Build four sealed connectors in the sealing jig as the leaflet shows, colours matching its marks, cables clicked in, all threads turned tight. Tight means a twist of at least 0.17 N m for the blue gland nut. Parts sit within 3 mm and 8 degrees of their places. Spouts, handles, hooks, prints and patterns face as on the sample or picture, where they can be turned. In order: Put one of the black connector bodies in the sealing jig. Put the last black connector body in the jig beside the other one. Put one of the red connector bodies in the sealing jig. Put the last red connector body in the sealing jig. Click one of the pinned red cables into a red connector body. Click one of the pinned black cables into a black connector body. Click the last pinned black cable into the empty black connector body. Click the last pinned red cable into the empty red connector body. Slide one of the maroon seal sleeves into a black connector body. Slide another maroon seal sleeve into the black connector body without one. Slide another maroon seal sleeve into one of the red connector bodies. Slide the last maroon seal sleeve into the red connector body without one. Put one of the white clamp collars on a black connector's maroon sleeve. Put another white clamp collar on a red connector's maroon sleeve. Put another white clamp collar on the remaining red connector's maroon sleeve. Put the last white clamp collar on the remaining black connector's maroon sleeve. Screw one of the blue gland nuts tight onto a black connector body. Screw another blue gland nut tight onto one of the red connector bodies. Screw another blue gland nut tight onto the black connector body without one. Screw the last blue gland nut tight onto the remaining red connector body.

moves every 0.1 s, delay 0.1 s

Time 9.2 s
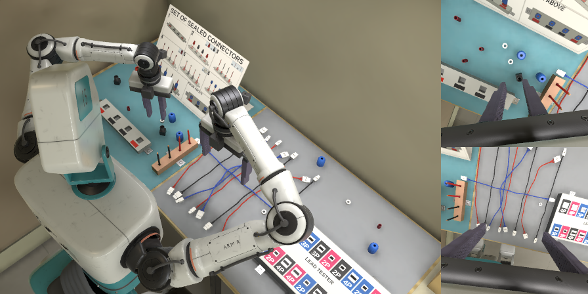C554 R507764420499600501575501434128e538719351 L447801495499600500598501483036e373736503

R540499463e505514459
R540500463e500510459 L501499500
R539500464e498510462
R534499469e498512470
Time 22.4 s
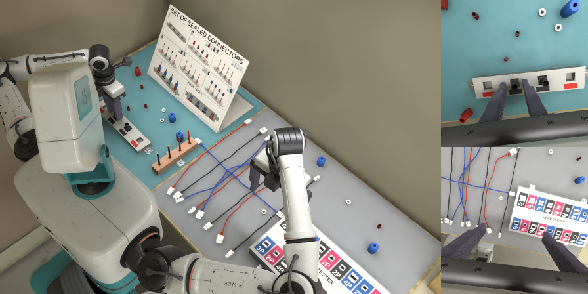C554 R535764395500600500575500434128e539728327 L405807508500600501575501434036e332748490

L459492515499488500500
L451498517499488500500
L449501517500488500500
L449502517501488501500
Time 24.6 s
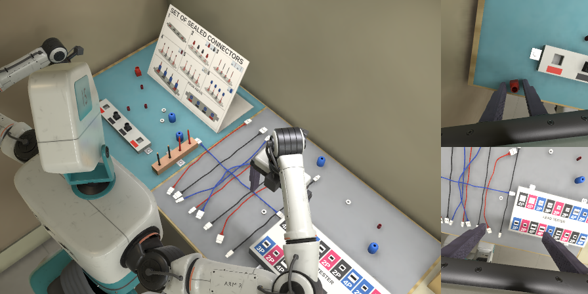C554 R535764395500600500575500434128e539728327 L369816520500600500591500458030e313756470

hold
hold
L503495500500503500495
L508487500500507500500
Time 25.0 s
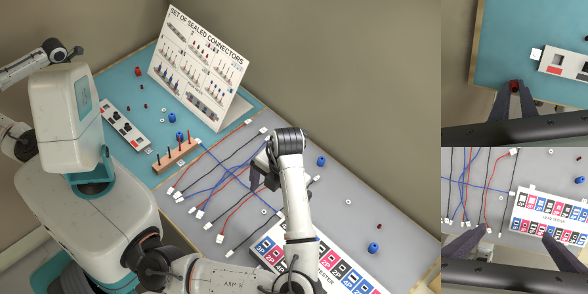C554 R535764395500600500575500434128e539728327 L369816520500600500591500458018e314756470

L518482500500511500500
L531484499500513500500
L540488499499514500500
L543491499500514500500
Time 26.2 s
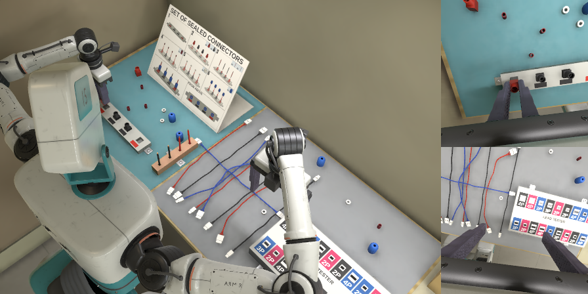C554 R535764395500600500575500434128e539728327 L396807520500600500568500427018e329749487

L499516500
L499515500
L500510500
L500509500
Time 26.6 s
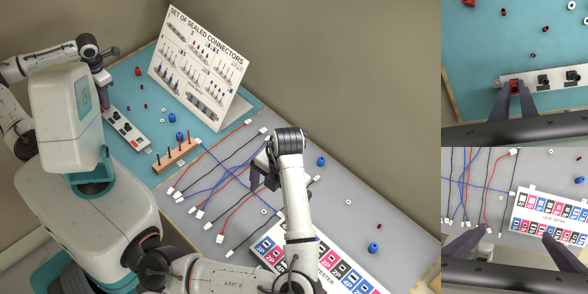C554 R535764395500600500575500434128e539728327 L396812520500600500568500427018e328750487

L500510500
L500507500
hold
hold
L500500500
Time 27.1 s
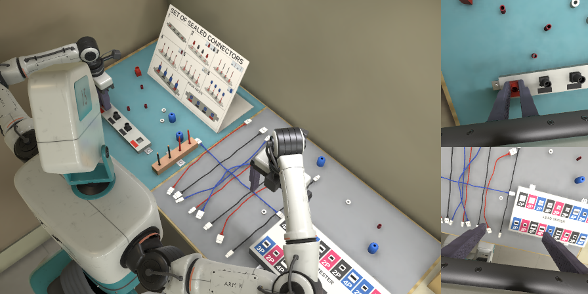C554 R535764395500600500575500434128e539728327 L396815520500600500568500427018e328750487

hold
hold
hold
L500500500500500500518
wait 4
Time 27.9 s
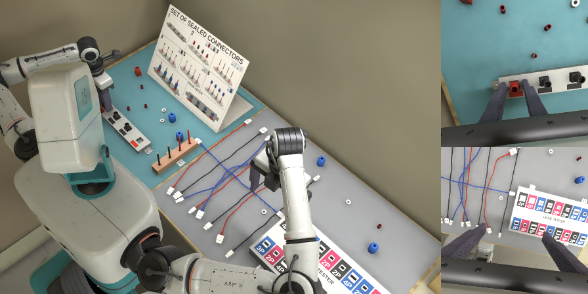C554 R535764395500600500575500434128e539728327 L396815520500600500568500427036e328750487

L500490500500501500500
L500478501500503500500
L506476511500505500500
L513482525500506500500
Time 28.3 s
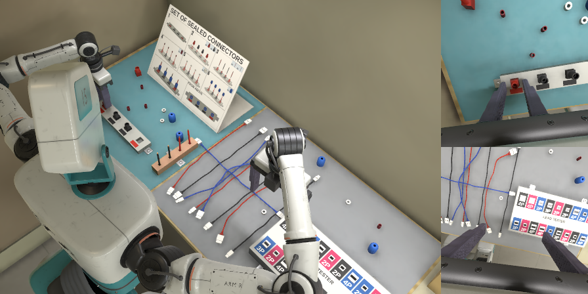C554 R535764395500600500575500434128e539728327 L397807522500600500565500424036e330749488

L520489536500506500500
L523493543500506500500
L525496547500507500500
L525497548501507500500e545490519
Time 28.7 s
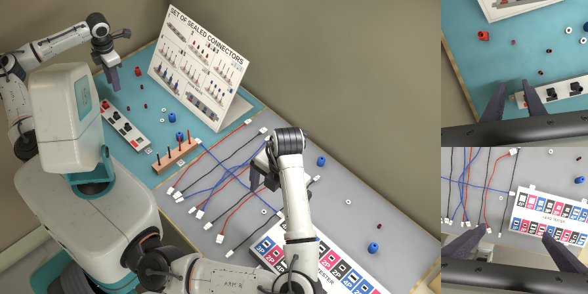C554 R535764395500600500575500434128e539728327 L406803540500600499557499418036e345746497

L525498548502506500500e547490516
L524498547502506500500
L521501540501506500500
L517501532502505500500
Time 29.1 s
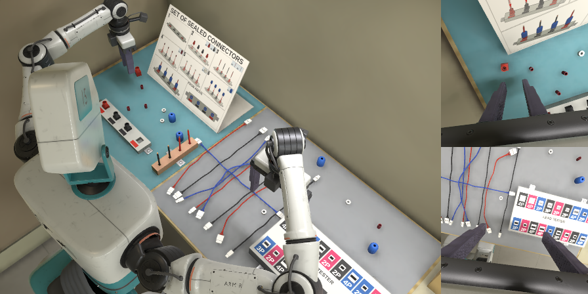C554 R535764395500600500575500434128e539728327 L417803561500600499548499413036e367743503

L509500520502503500500
L503500508
hold
hold
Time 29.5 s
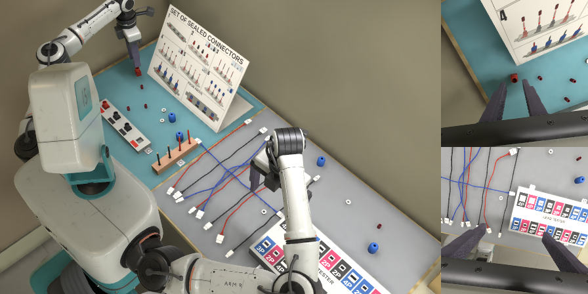C554 R535764395500600500575500434128e539728327 L419803564500600500547500412036e374743504

L500513501
L501526502
L501531501500500501500
L501527500
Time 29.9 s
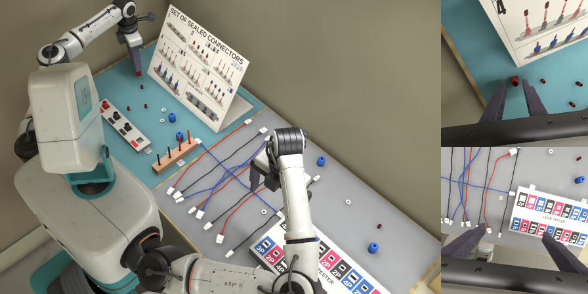C554 R535764395500600500575500434128e539728327 L419812565500600500547500412036e374747504

L500516500
hold
hold
hold
L500500500500501500478
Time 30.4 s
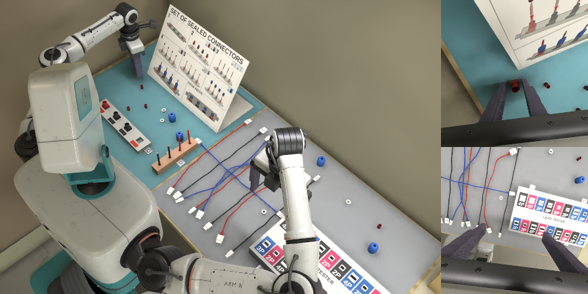C554 R535764395500600500575500434128e539728327 L419816564500600500547500412036e374749504

L500500500
hold
hold
hold
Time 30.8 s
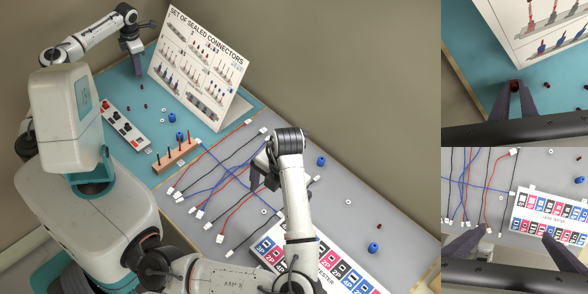C554 R535764395500600500575500434128e539728327 L419816565500600500546500411018e374749504

hold
L501495495500499500495
L502487486500497500500e487492499
L503483473500496500500e476490497
L505486459500496499500e469492496
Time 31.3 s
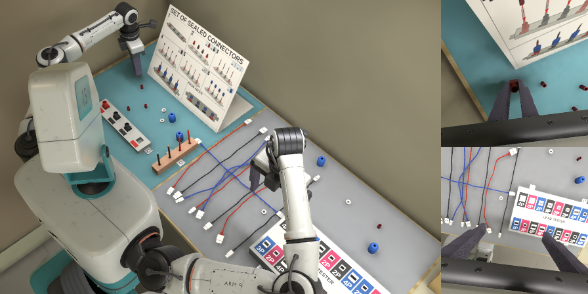C554 R535764395500600500575500434128e539727327 L420811558499600501549501413018e368746504

L506490450499496499500
L506492446498496500500
L506493446499495500500
L506494446499495500500
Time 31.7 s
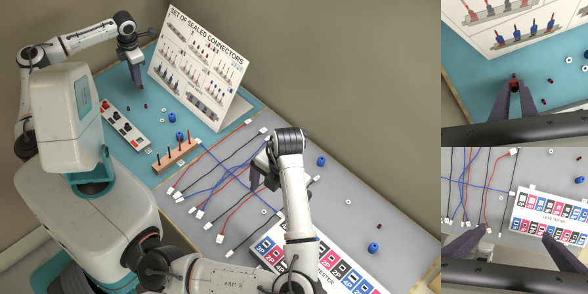C554 R535764395499600500575500434128e539727327 L423808536500600502555502417018e356745501

L506496446498495500500
L507497446498495500500
L507497446499495500500e495495498
L507498446499495500500
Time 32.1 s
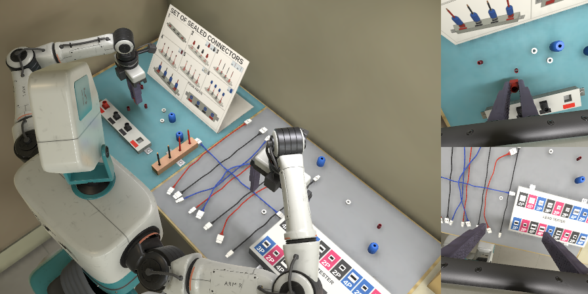C554 R535764395499600500575500434128e539727327 L426806515500600501560501420018e352744500

L507499446498495500500
L507501447498495500500
L507502451499496500500
L505502460499497500500
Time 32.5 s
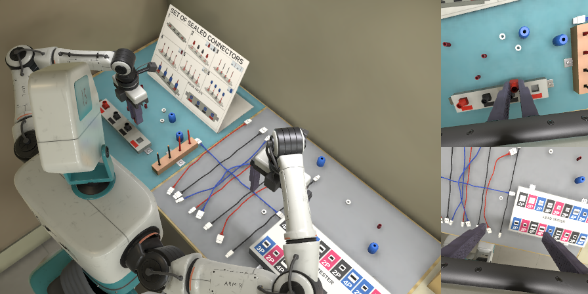C554 R535764395500600500575500434128e539727327 L429806490500600501567501425018e355743501

L503502474499497500500
L502501489
hold
L500500500
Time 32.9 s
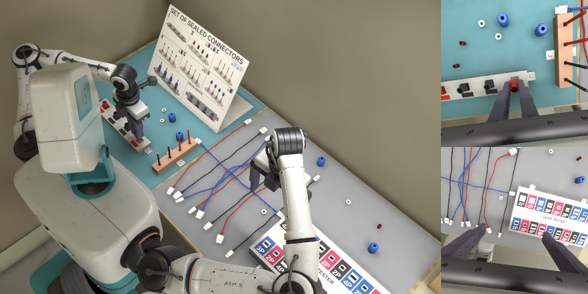C554 R535764395500600500575500434128e539727327 L430807483500600501569501427018e357743501

hold
L500505500
L500512500
L500514500
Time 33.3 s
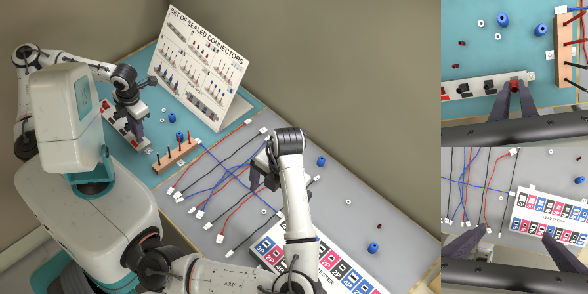C554 R535764395500600500575500434128e539728327 L430809483500600501569501427018e357744501

L500511500
L500509501e498500500
L500510500
L500509500
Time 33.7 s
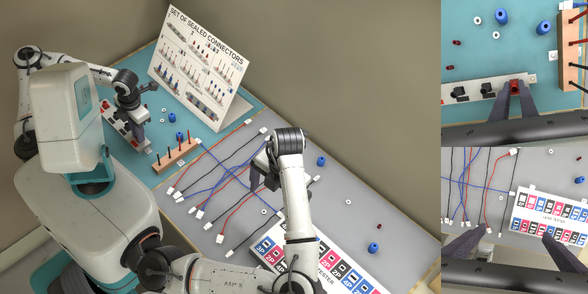C554 R535764395500600500575500434128e539727327 L430813483500600501569500427018e357745501

L500505500499501500500
hold
L500502500500500500500
hold
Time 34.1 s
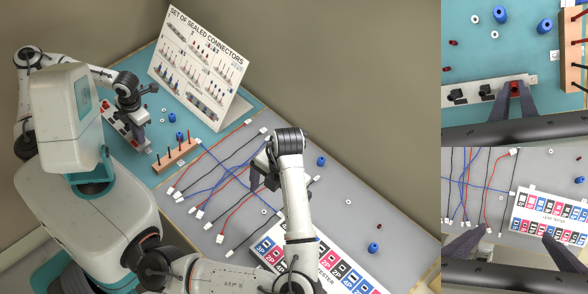C554 R535764395500600500575500434128e539727327 L430815483500600500568500427018e357745502

hold
L500500500
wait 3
L500500500500500500511
hold
hold
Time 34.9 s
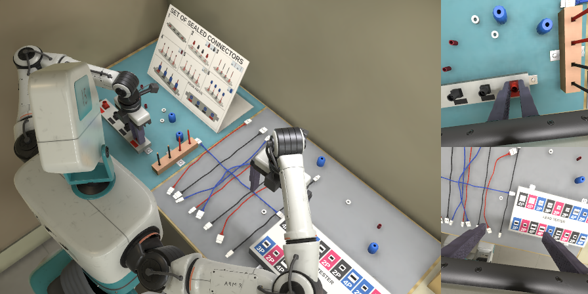C554 R535764395500600500575500434128e539727327 L430815483500600500568500427018e357745502

hold
hold
hold
L500496500
L500484500
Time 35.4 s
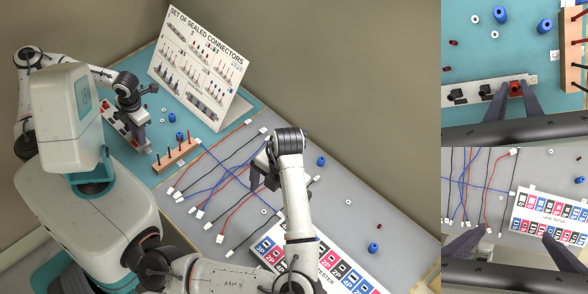C554 R535764395500600500575500434128e539727327 L430814483500600500568500427029e357745501

L505474499
L516472498
L527473497
L537476496
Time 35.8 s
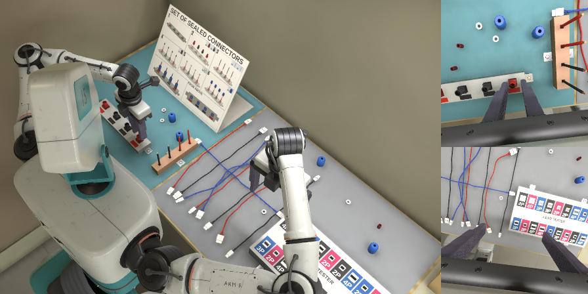C554 R535764395500600500575500434128e539727327 L435804483500600500568500427029e364740503

L542478495
L545481495e545484498
L546484496
L547488495
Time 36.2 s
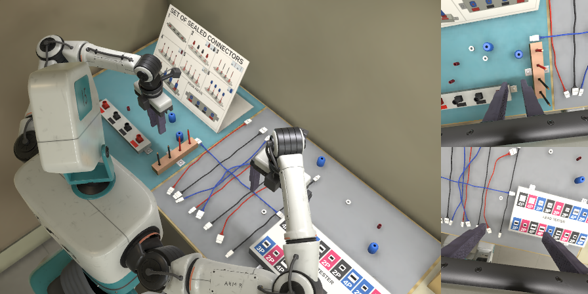C554 R535764395500600500575500434128e539727327 L456794481499600500568501427029e385734502

L544492495
L536497496
L524500498
L511501499
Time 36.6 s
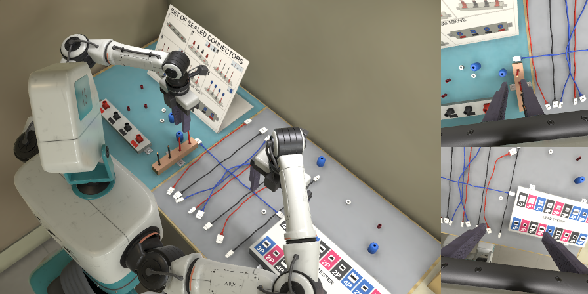C554 R535764395500600500575500434128e539727327 L472792479499600500568501427029e400733499

hold
hold
L500500501
L500504501499500499500
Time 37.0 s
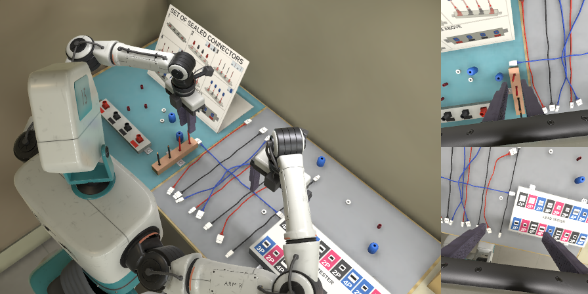C554 R535764395500600500575500434128e539727327 L472792479500600500568500427029e400733499

L500514503497500497500
L499523503496500497500
L499526502498500498500e494511504
L500521500
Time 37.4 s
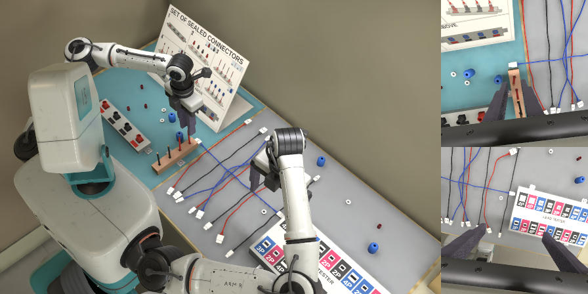C554 R535764395500600500575500434128e539728327 L472799480503600496568495427029e397738501

L500510500
hold
hold
L500500500
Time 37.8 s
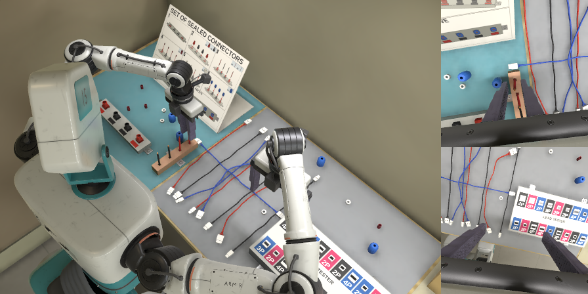C554 R535764395500600500575500434128e539728327 L472803480504600497568495427029e397738501

L500500500500500500470
hold
hold
hold
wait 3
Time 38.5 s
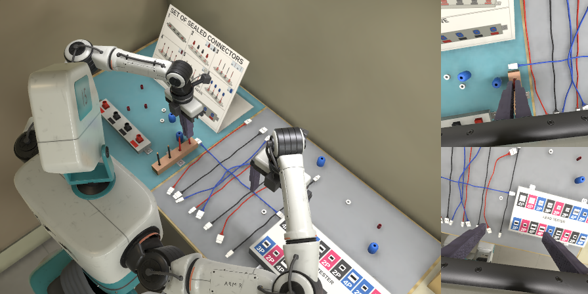C554 R535764395500600500575500434128e539728327 L472803480504600496568495427004e397738501

hold
L500495501
L499484501
L493476504
L480478511
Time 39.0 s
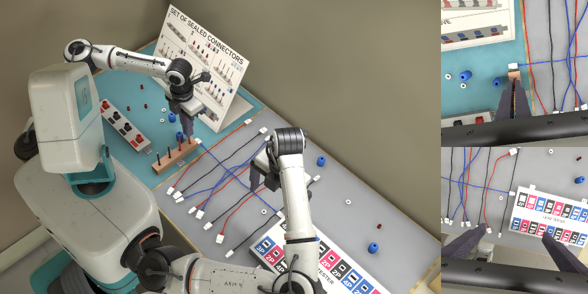C554 R535764395500600500575500434128e539728327 L472798481504600497568495427004e396736501

L467485517500500501500
L459490523
L455493524501500501500e454500504
L453496524e454501501
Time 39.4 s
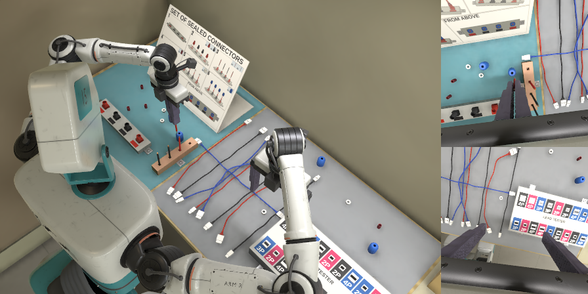C554 R535764395499600500575500434128e539728327 L457792489504600497568495427004e378736503

L453497525501500502500e455505499
L453498525e457506496
L454499525e458506493
L454499525
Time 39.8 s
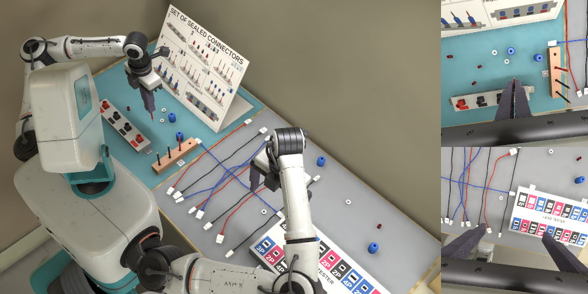C554 R535764395499600500575500434128e539728327 L433791500502600498568497427004e358738501

L454499525501500502500
L453499525
L453500525
L454501525501500501500
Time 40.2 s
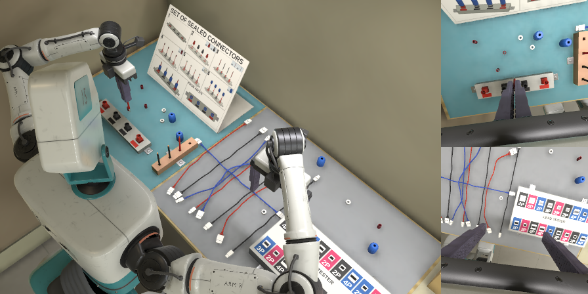C554 R535764395499600500575500434128e539728327 L415790510501600499568498427004e341743495

L457501524
L465500520
L475500513
L488500506501500501500
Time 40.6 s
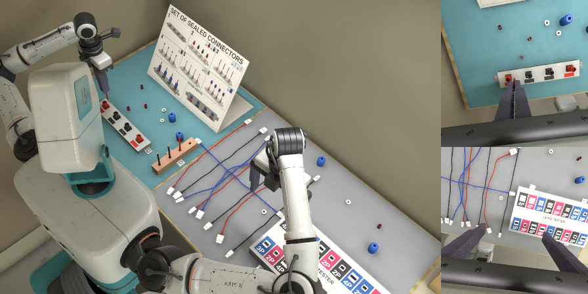C554 R535764395500600500575500434128e539728327 L398791519501600499568499427004e332747489

hold
L501500500
hold
hold
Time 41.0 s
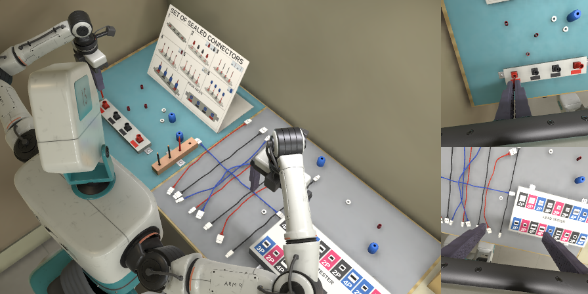C554 R535764395500600500575500434128e539727327 L396791520500600500568500427004e331747489

L500509500
L500517500
L500516500
L500512500
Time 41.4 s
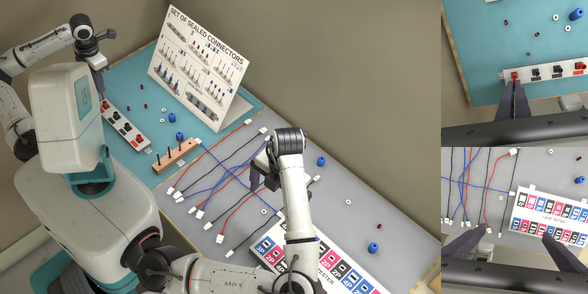C554 R535764395500600500575500434128e539727327 L396795520500600500568500427004e330748488

L500511500
L500510500
L500512500
L500513500
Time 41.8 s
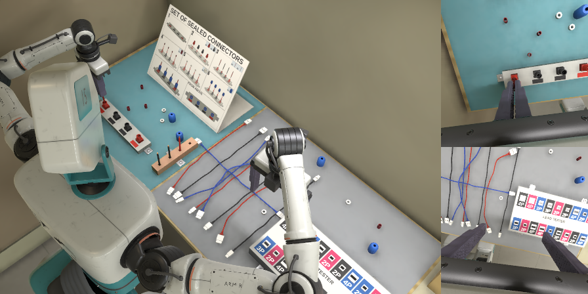C554 R535764395500600500575500434128e539727327 L396799520500600500568500427004e330749488

L500510500
hold
L500508500
hold
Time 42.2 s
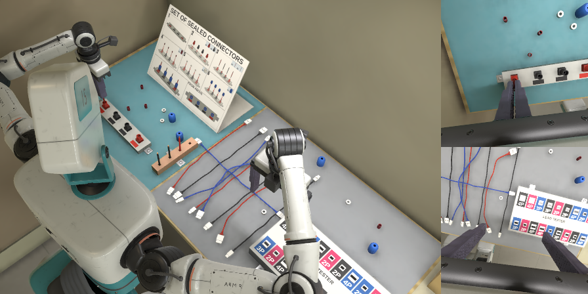C554 R535764395500600500575500434128e539728327 L396800520500600500568500427004e330749488

L500508500
L500510500
L500512500
L500512500
L500510500
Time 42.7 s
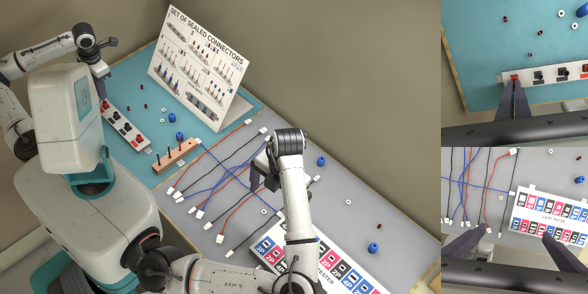C554 R535764395500600500575501434128e539727327 L396801520500600501568500427004e329749488

L500506500
L500503500
L500502500
hold
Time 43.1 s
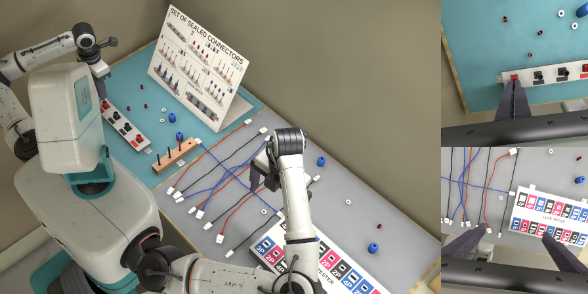C554 R535764395500600500575500434128e539728327 L396801520500600500568500427004e330749488

hold
L500500500500500500500
hold
hold
hold
L500500500500500500525
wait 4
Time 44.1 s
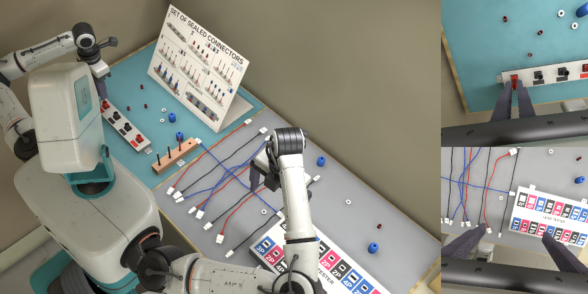C554 R535764395500600500575500434128e539727327 L396801520500600500568500427029e329749488

hold
L500495500
L500484500
L503476497
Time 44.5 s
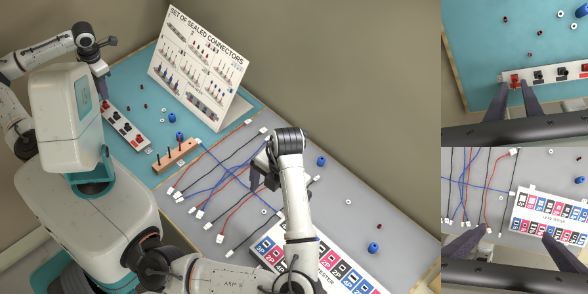C554 R535764395500600500575500434128e539727327 L396798520500600500568500427029e330748488

L510479488
L518486478
L527492469
L532496462
